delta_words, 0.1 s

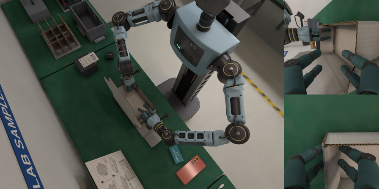R -63 1056 526, 0 100 0, 59 0 -81, 26, tips 19 -20 131, 19 22 132, -19 21 131, -19 -20 131. L 31 998 337, -55 38 74, 22 92 -31, 40, tips 18 28 131, 19 -28 131, -19 -28 131, -19 28 131. Base. Camera 1102, 2 91 40, 100 -2 0

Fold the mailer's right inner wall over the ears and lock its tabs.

R down 2 tipaway 0 close 1t500500500i500500500m500499500r500501500 L down 7 tipaway 1 open 5t501505501i500500500m500500500r500520500 B500500500
